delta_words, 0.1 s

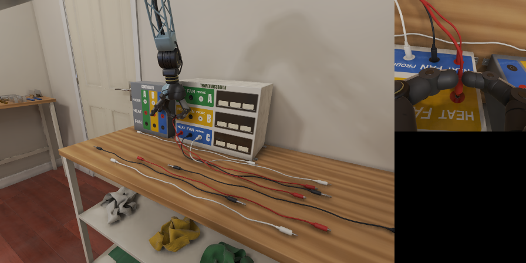R -95 257 923, 8 99 15, -88 0 47, 3, tips 0 -15 157, 30 127 154, 0 12 159, -30 126 155. Camera 1222, 1 33 94, 100 -3 0

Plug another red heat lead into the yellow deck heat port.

R right 4 up 1 away 6 tipaway 0 close 3t500520487i500501500m500468477r500500500
